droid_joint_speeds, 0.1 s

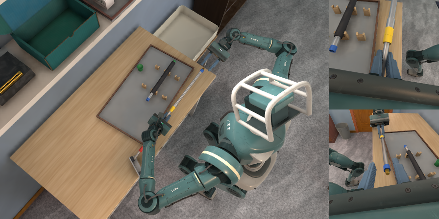R joints 28 75 -23 116 -45 64 -78, 386 -205 227, 8 90 -43, 97 3 24, 38. L joints 59 64 -77 118 -67 38 -61, 397 99 99, 10 -82 -56, -99 -3 -13, 10. Torso joints 296. Base. Camera 149 535 1420, 20 -32 -93, -78 -62 5

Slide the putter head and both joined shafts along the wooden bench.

[-0.42, -0.32, 0.32, -0.36, 0.19, 0.27, -1.67, 0.66, 0.00, 0.00, 0.00, 0.00, 0.00, 0.00, 0.00, 1.00, 0.000, 0.000, 0.000, 0.00]
